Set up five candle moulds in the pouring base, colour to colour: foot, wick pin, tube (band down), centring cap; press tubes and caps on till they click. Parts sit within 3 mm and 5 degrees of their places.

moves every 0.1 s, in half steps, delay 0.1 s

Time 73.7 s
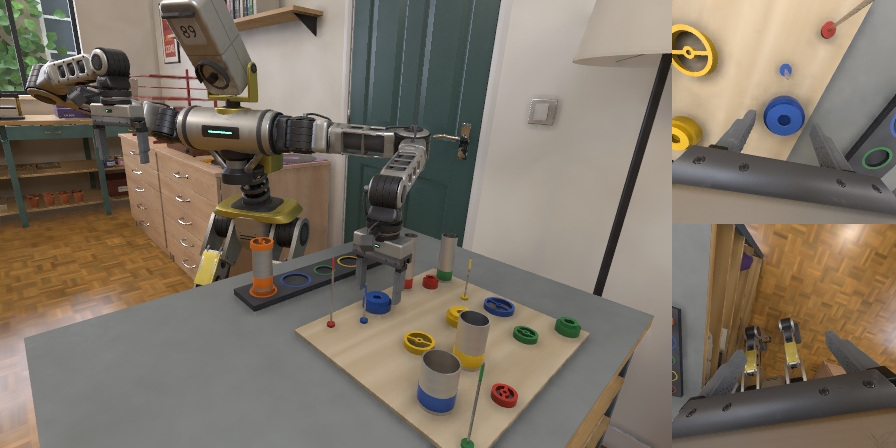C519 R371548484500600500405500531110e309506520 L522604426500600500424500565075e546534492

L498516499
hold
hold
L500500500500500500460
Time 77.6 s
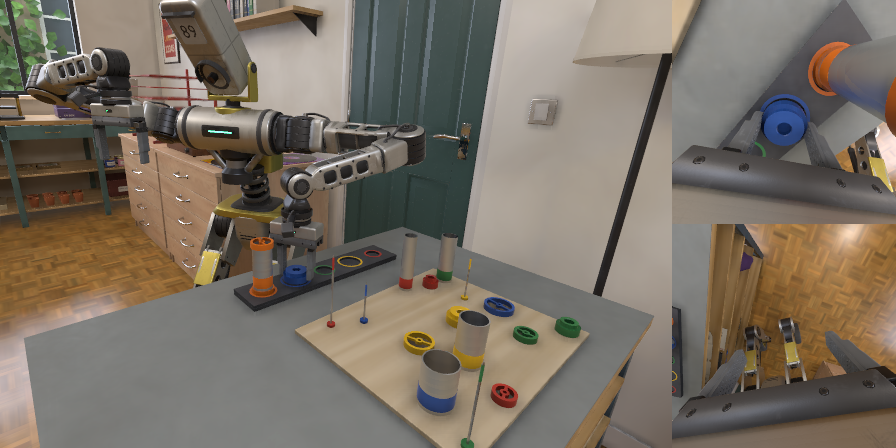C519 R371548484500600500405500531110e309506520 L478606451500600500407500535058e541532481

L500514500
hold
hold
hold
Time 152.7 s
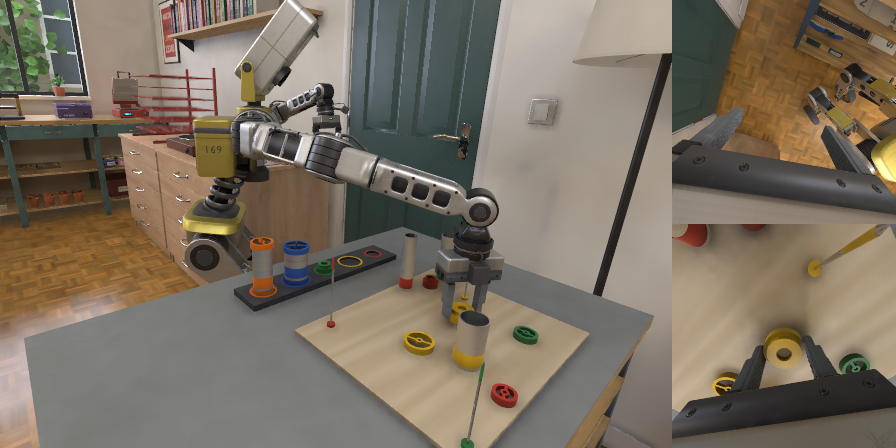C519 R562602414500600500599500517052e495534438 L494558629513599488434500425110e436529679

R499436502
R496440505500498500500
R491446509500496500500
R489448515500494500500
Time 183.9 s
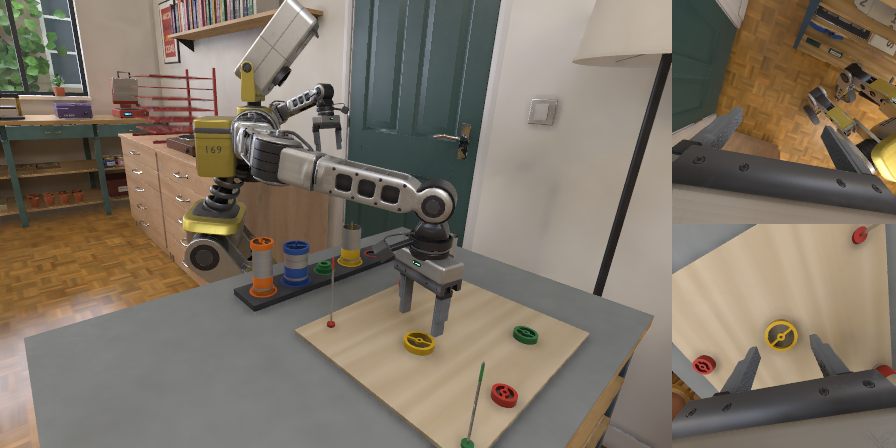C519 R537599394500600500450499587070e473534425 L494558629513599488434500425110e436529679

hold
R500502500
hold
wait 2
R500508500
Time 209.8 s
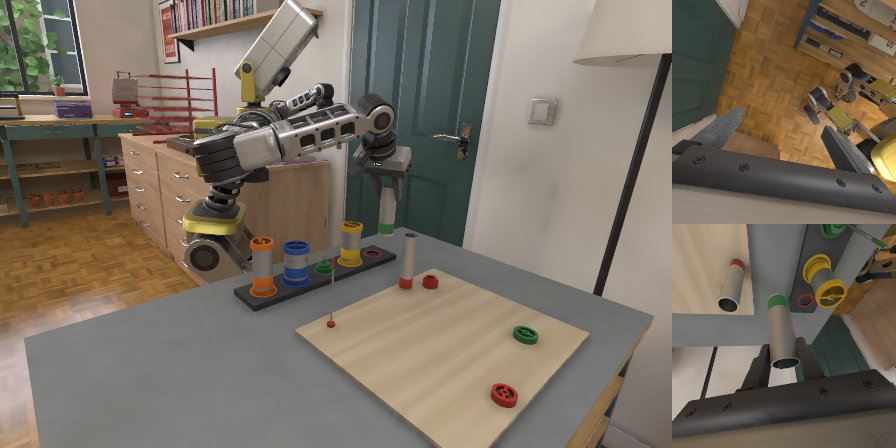C519 R525557464525585547411501545035e444534420 L494558629513599488434500425110e436529679

R403456510501474503500
R407458510502474501500
R417464508502476501500e469516505
R433478507501480503500e476516504
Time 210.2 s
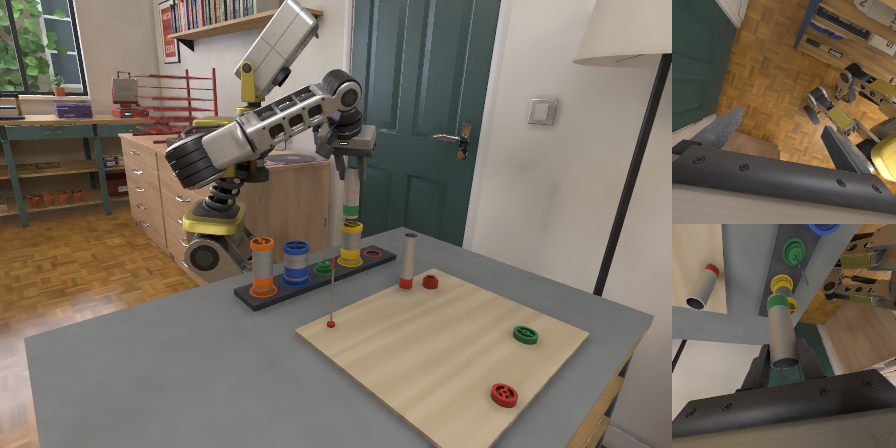C519 R504548466515585551404501527035e434537420 L494558629513599488434500425110e436529679

R449492505499484502500e480512504
R470502504
R487508500500496500500
R496506500
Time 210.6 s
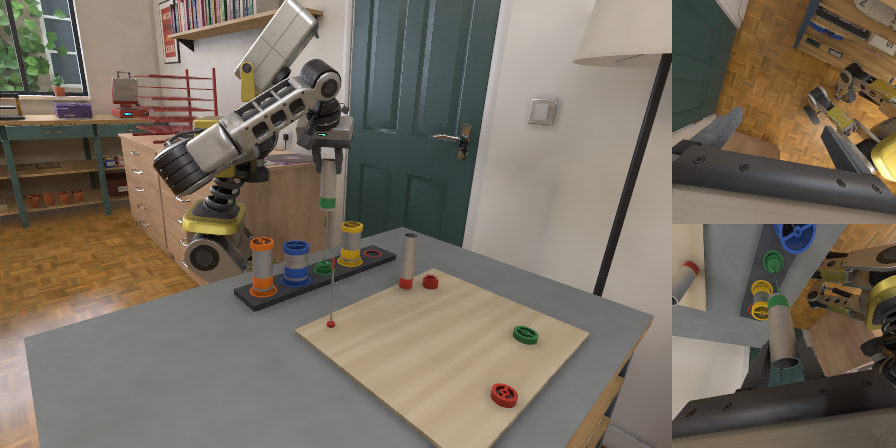C519 R494547467510585552402500518035e430539421 L494558629513599488434500425110e436529679

hold
hold
hold
hold
R500510500
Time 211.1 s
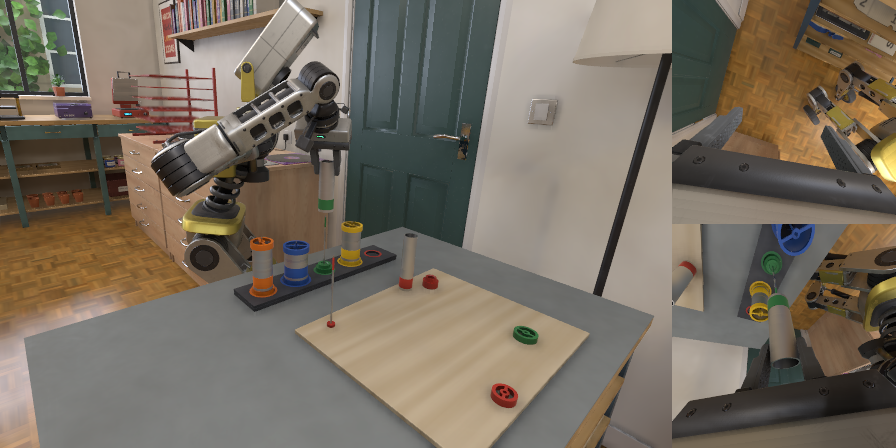C519 R494547467509585552402500517035e430539421 L494558629513599488434500425110e436529679

R501522503
R499540502
R500558500
R500578500
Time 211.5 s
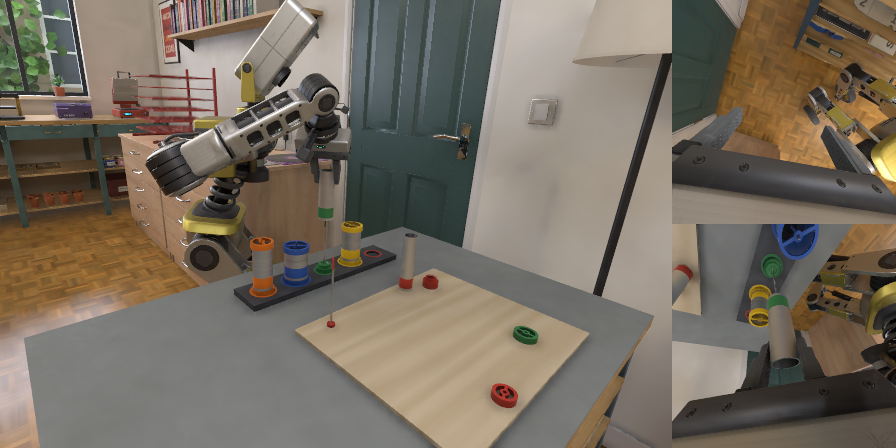C519 R494556467509585552402500517035e425539423 L494558629513599488434500425110e436529679

R500590500e464510512
R500586500e469510510
R501574498e477502507
R500556500500500500500e485498504
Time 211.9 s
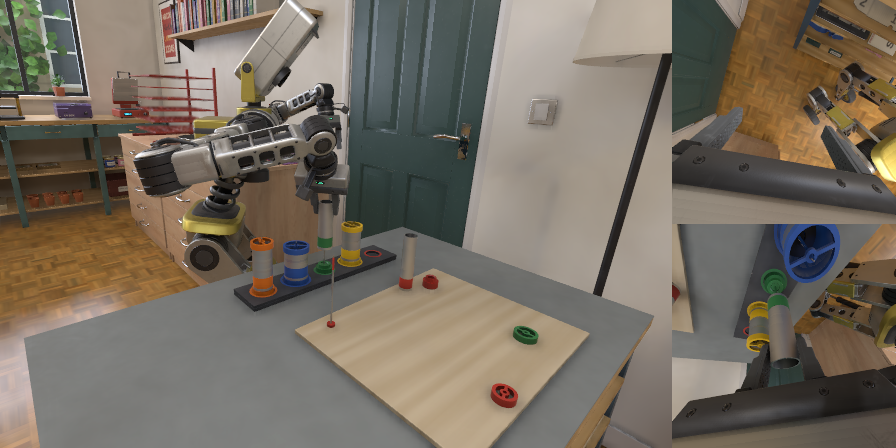C519 R494575467509585552402500517035e419541425 L494558629513599488434500425110e436529679

R498540499e494504504
R500526500e497500501
R501518498e497500501
R500514500
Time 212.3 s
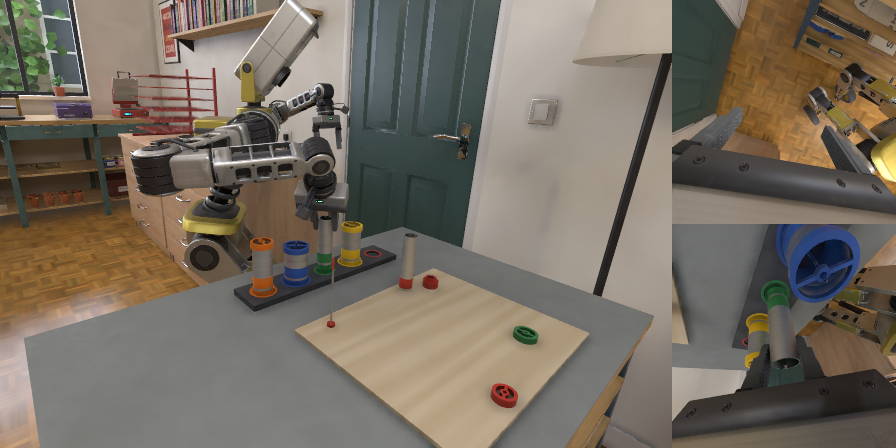C519 R494581467509585552402500517035e418541425 L494558629513599488434500425110e436529679

R500520500
R500528500
R501538498
R500538496
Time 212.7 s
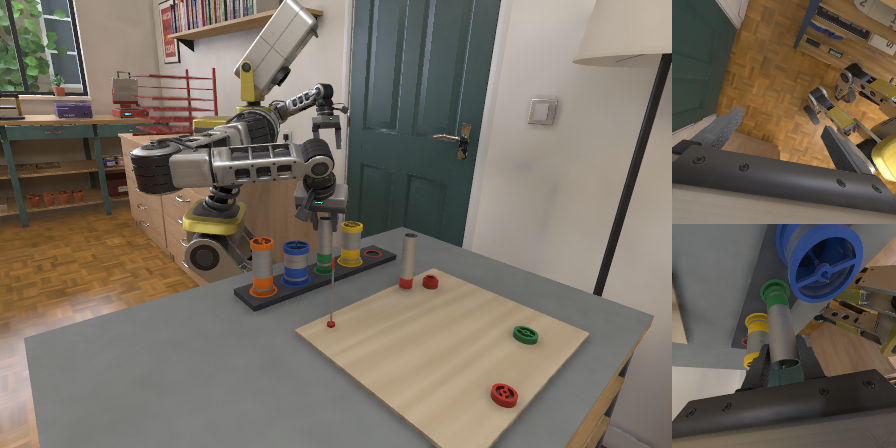C519 R494583467510584553402501518035e418541425 L494558629513598488434500425110e436529679

hold
hold
hold
hold
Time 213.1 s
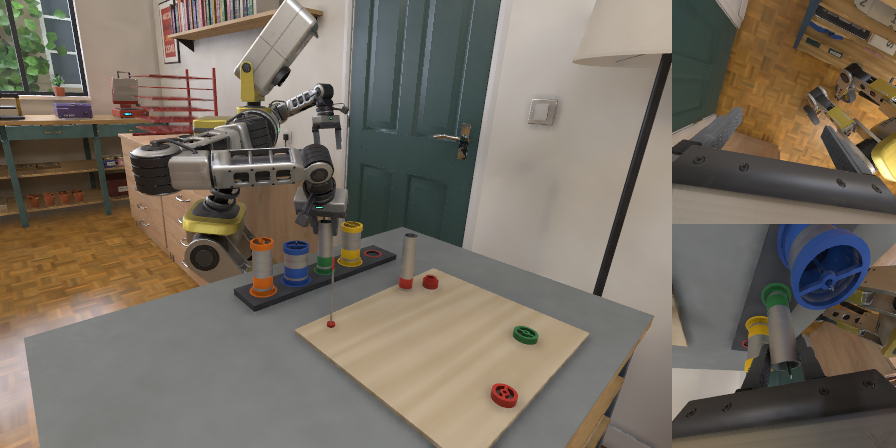C519 R494583467510584554402501518035e418541425 L494558629513598488434500425110e436529679

hold
hold
hold
hold
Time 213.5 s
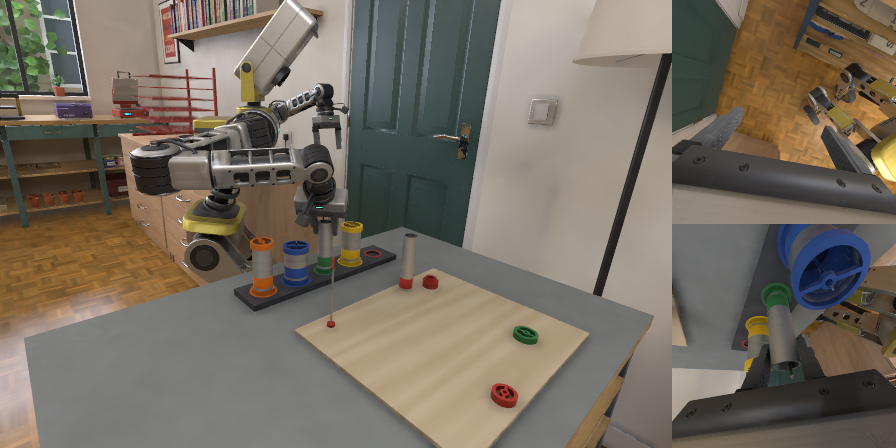C519 R494583467510584554402501517035e418541425 L494558629513598488434500425110e436529679

hold
hold
hold
hold
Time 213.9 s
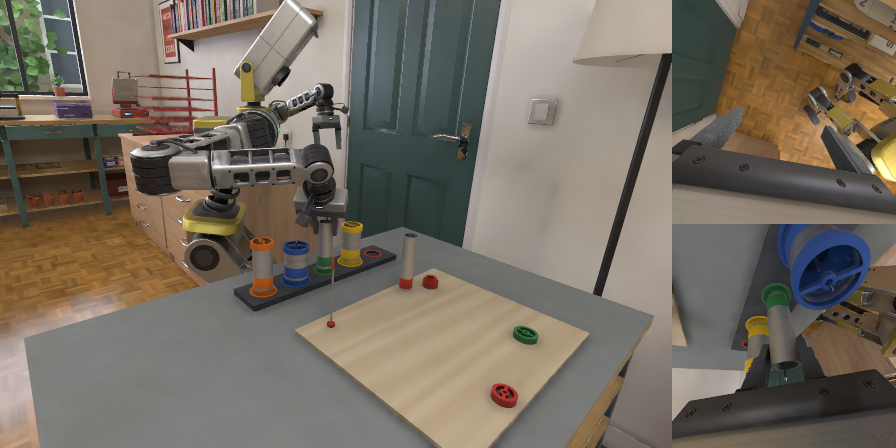C519 R494583467510584554402501517035e418541425 L494558629513598488434500425110e436529679

hold
hold
hold
hold
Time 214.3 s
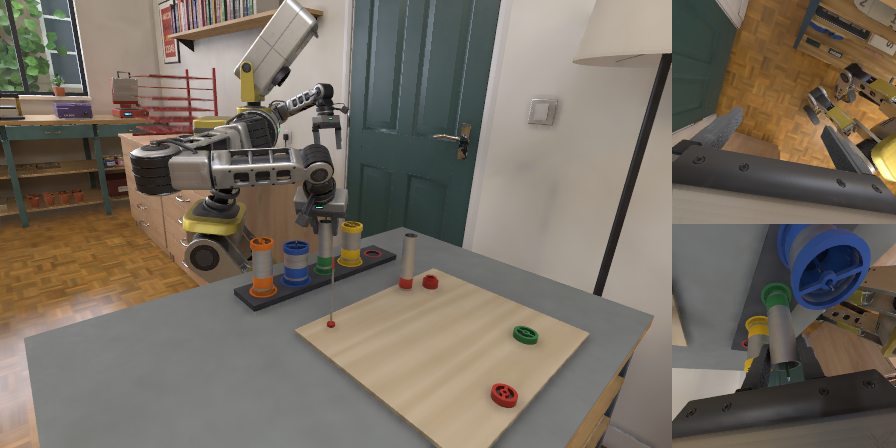C519 R494583467510584554402501517035e418541425 L494558629513598488434500425110e436529679

hold
hold
hold
hold
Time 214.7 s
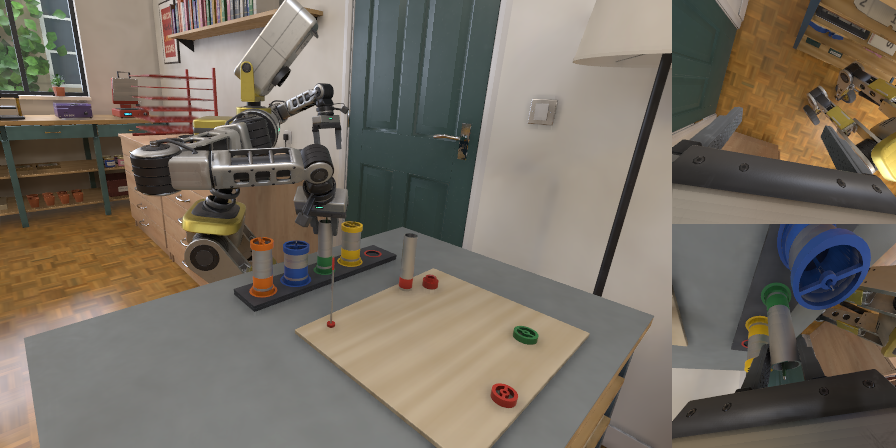C519 R494583467510584554402501517035e418541425 L494558629513598488434500425110e436529679

hold
hold
hold
hold
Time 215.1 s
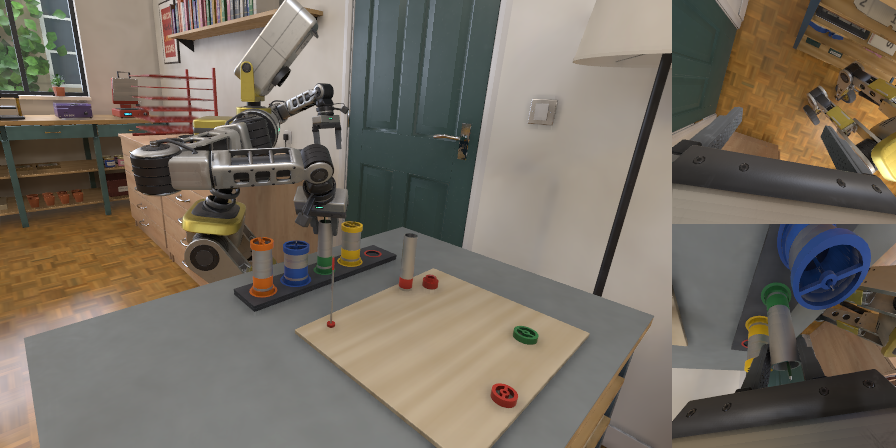C519 R494583467510584554402501517035e418541425 L494558629513598488434500425110e436529679

R498512499
R498504499495500502517
R498502499
hold
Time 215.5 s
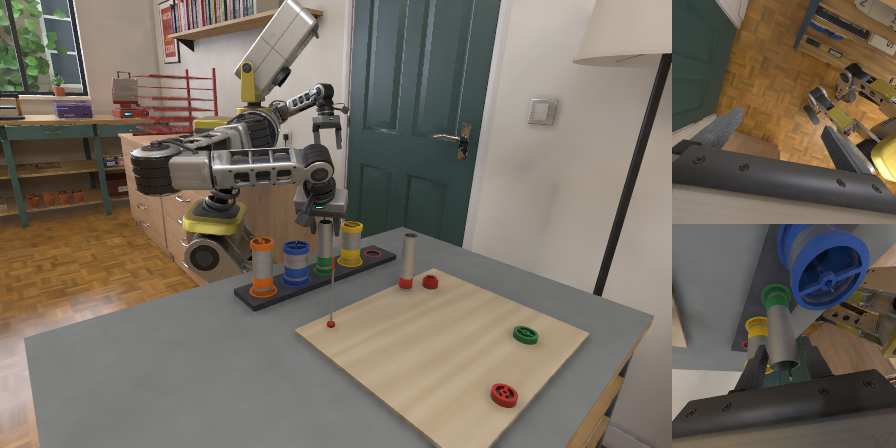C519 R494584467510584553402500518052e418541425 L494558629513599488434500425110e436529679

hold
R501498498
R501490498
R500478500
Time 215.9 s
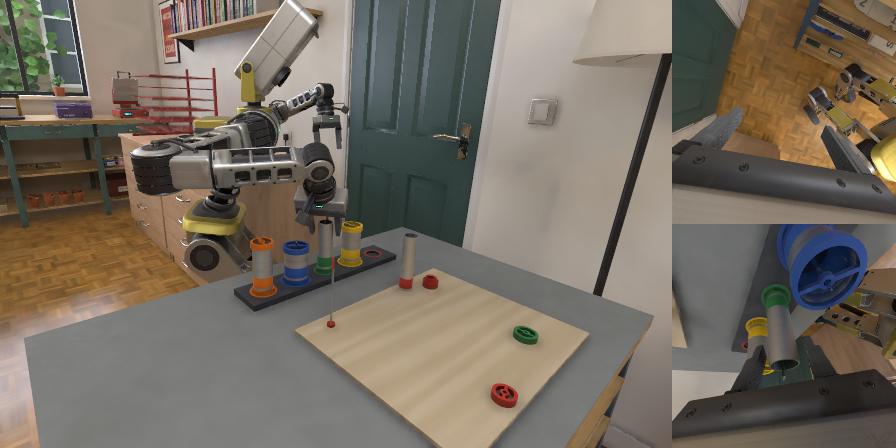C519 R494583467510585552402500517052e418540425 L494557629513599488434500425110e436529679

R500460500
R502446501
R503446499502502501500e515506496
R506452496502504501500
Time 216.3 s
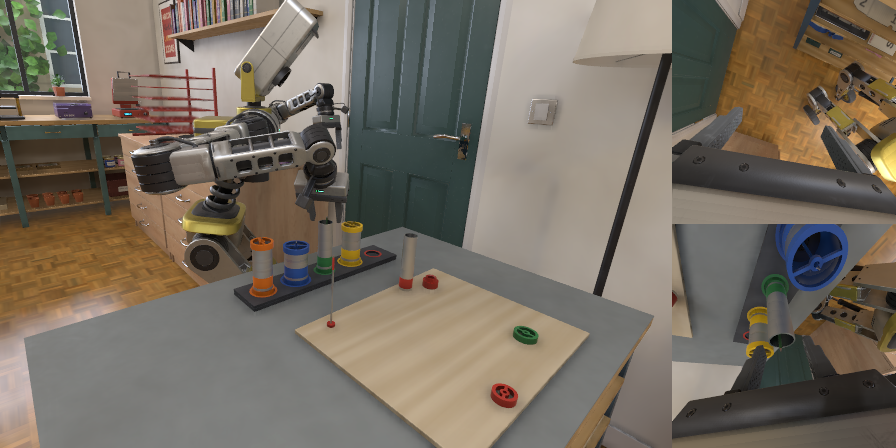C519 R494572467510585552402500518052e420541425 L494558629513599488434500425110e436529679

R516462490500508500500
R527472484500512500500
R537482477503518499500
R546490473503524499506
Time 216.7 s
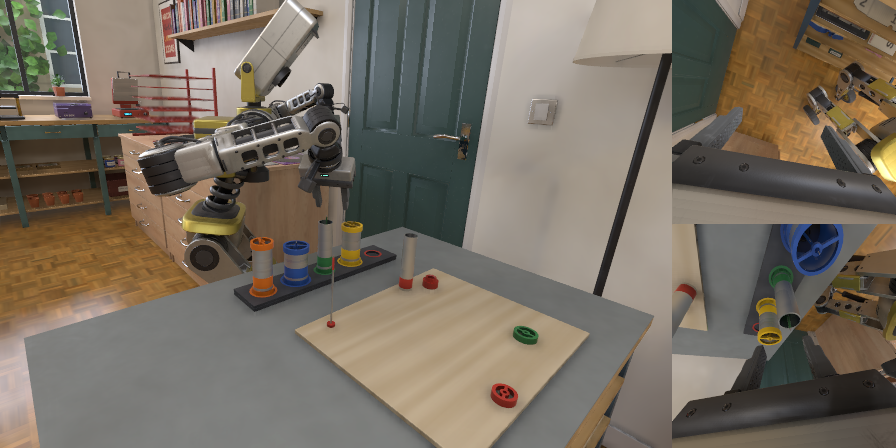C519 R500565463515584552404500527052e424540423 L494558629513599488434500425110e436529679

R556498464503530499500
R566504458503534499500
R571508456503536499500
R572512454501536498500e528498493
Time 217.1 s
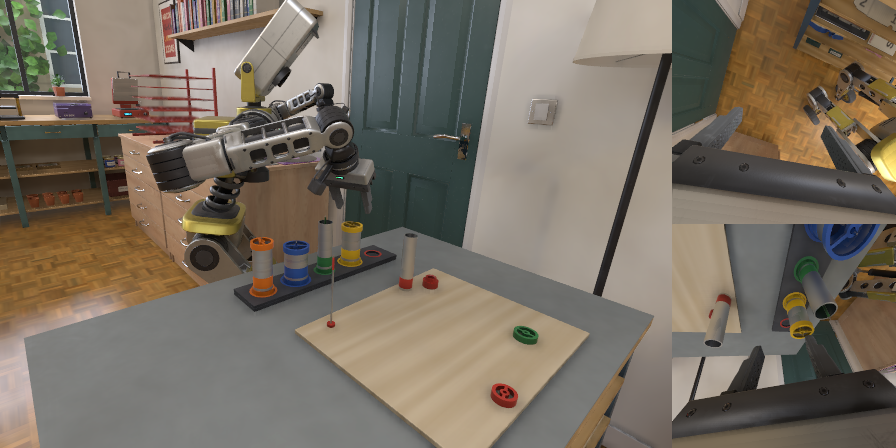C519 R514566455528583548413500550058e429537422 L494558629513599488434500425110e436529679

R572514454501536498500
R573512452502538496500
R573512452502538496500
R571514451502538496500
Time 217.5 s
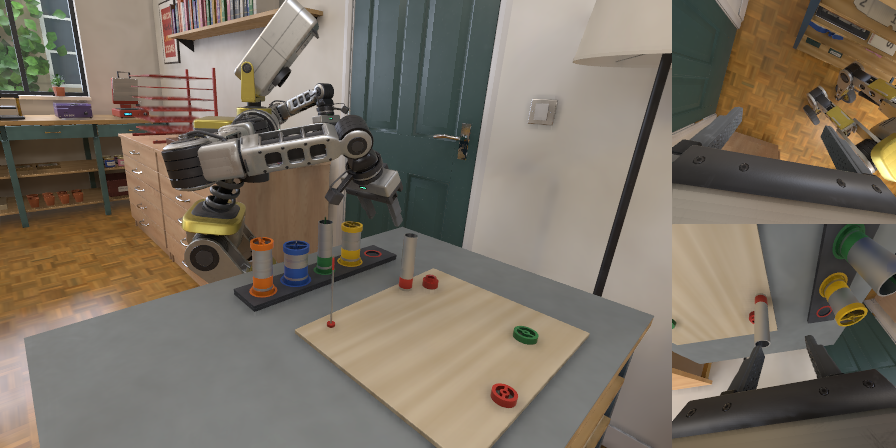C519 R530568444541582540431500572058e436536420 L494558629513599488434500425110e436529679

R571514451501538498500
R571512451501538498500
R571514451502536496500
R571514451500536496500
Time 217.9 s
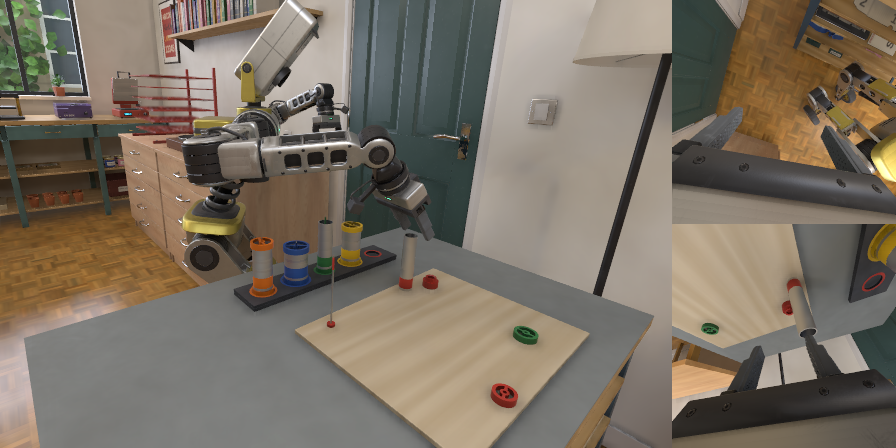C519 R546571433552581528454499589058e445534419 L494558629513599488434500425110e436529679

R571512451500538496500
R571512451500538496500
R569516450499538497500
R567518450499538497500
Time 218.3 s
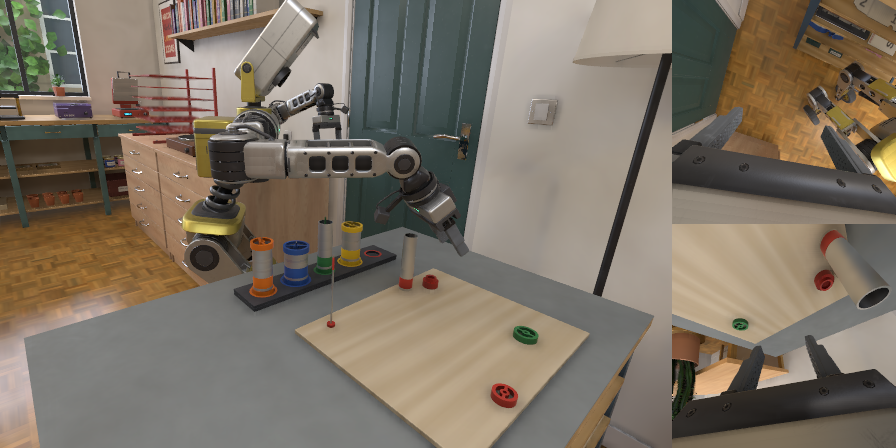C519 R562574422560579512481500598058e457533420 L494558629513599488434500425110e436529679

R566520453499536497500
R563522454500534496500
R557524458499532497500
R551526462499528497500e553496518 Le501500498
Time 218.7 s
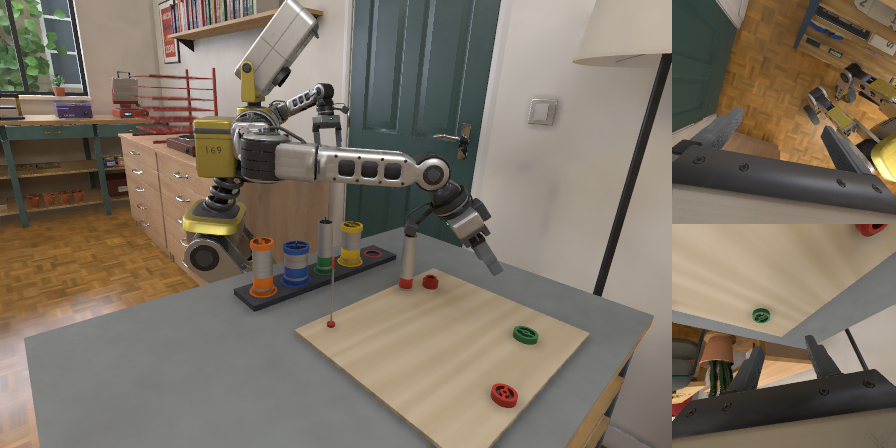C519 R576579412562578496507500600058e470533423 L494558629513599488434500425110e436529679

R544526467499526497500
R540526470499524497500
R535534472499520497500
R531536475499518497500
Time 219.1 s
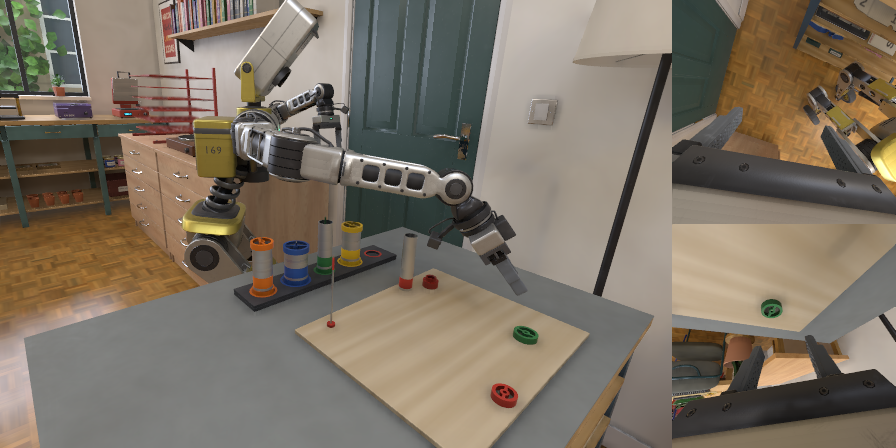C519 R585586406562577484525500597058e481533428 L494558629513599488434500425110e436529679

R527538479500514500500
R521542483500512500500
R514542489498508499500
R508540493498506499500
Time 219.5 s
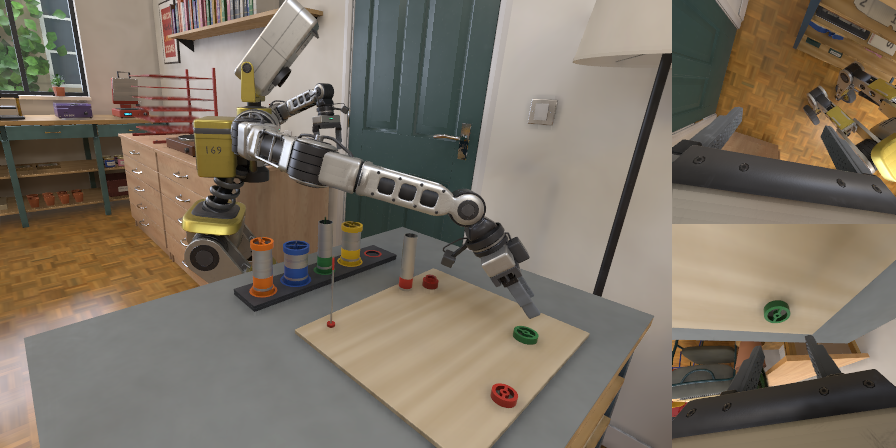C519 R589595402560577479533500594058e488537433 L494558629513599488434500425110e436529679

R503530497
R503520499
hold
R500502500
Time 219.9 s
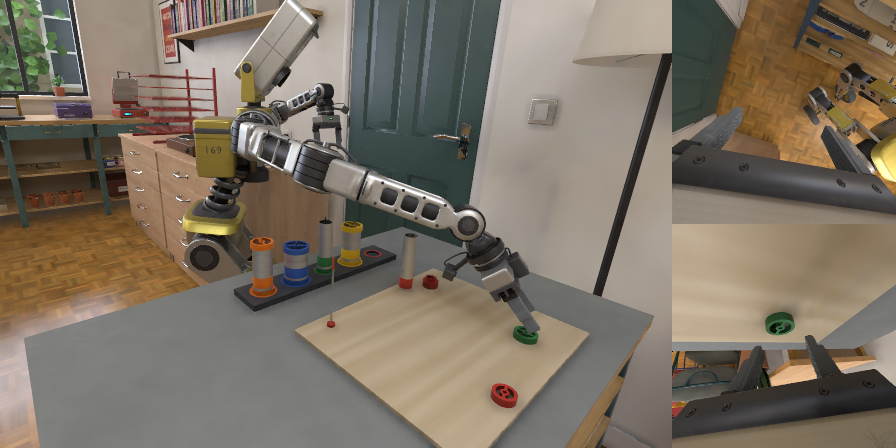C519 R590600402560577478535500594058e490539435 L494558629513599488434500425110e436529679

hold
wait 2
R497508501
R497516501
R498528499
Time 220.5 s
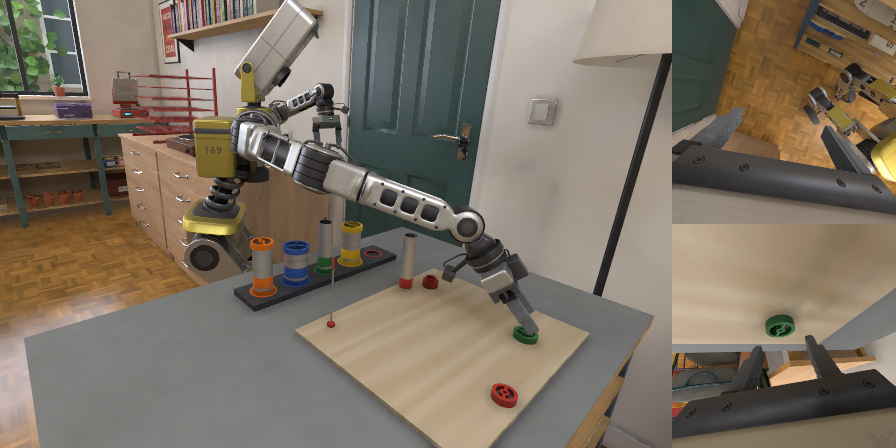C519 R590601401560577477535500594058e490540435 L494558629513599488434500425110e436529679

R500532500
R500526500
R500514500
R500508500
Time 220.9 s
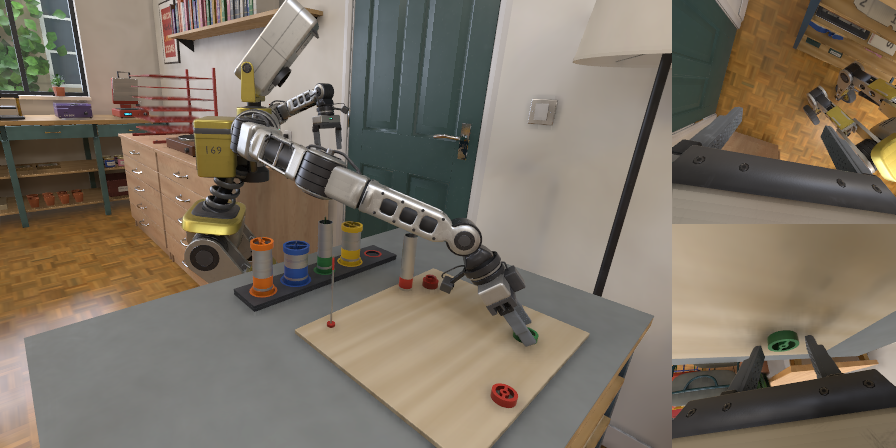C519 R590607401560577477535500594058e491543436 L494558629513599488434500425110e436529679

hold
hold
R500500500500500500460
R500500500500500500460
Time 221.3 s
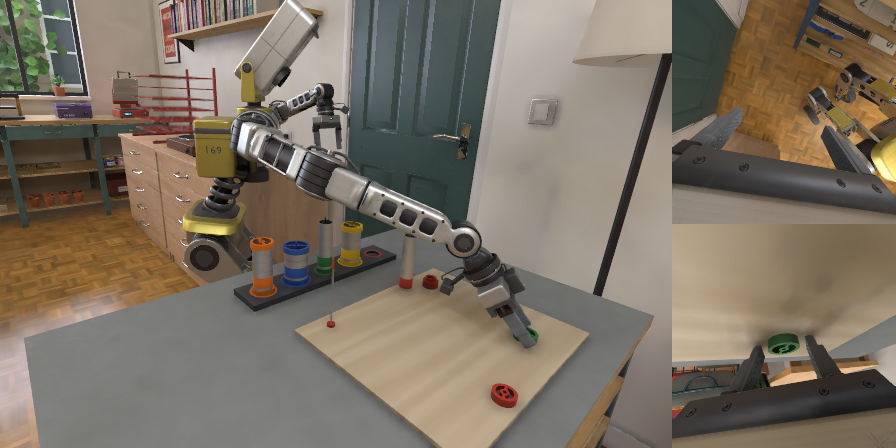C519 R590607401560577478535500594047e492543436 L494558629513599488434500425110e436529679

R500500500500500500460
R500500500500500500490
R500500500500500500490
R500500500500500500490
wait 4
R500490500
R498478499
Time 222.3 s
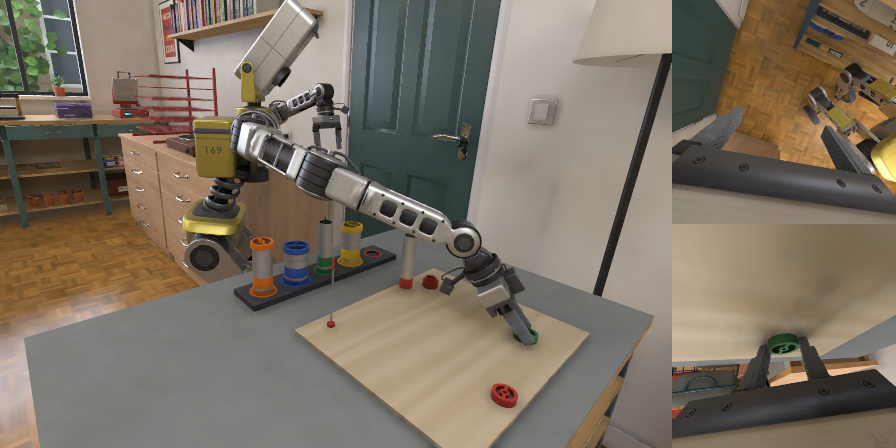C519 R590606401560576478535500594041e491543436 L494558629513599488434500425110e436529679

R494464504500496500500
R487456509500492500500
R475456515500486500500
R465462523502480501500
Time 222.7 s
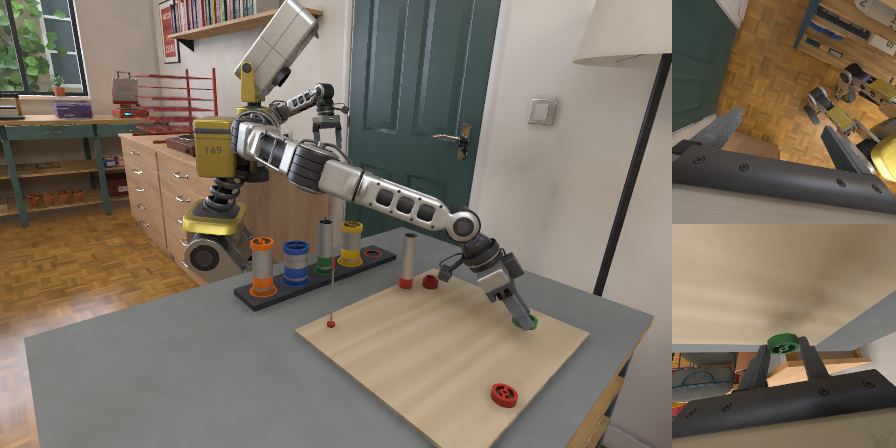C519 R587598403562576481529501596041e485538431 L494558629513599488434500425110e436529679

R454466532502472501500
R446470537500466500500
R440472539500464500500
R437474541502462501500
